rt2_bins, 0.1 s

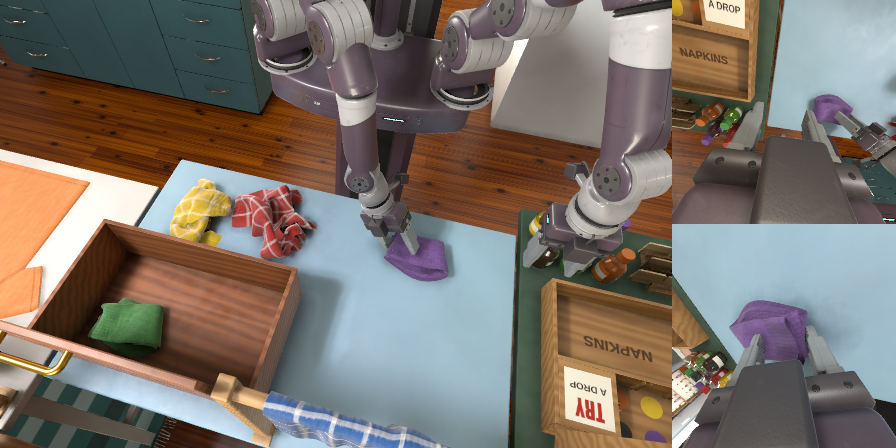R 296 148 832, 12 50 -86, -19 -84 -51, 60. L 395 387 1054, 1 0 -100, 0 -100 0, 56. Base. Camera 802 121 1657, -53 -14 -84, -27 96 1

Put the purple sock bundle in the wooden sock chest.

0 128 129 128 128 128 128 93 128 128 128 128 128 128 102 128 128 128
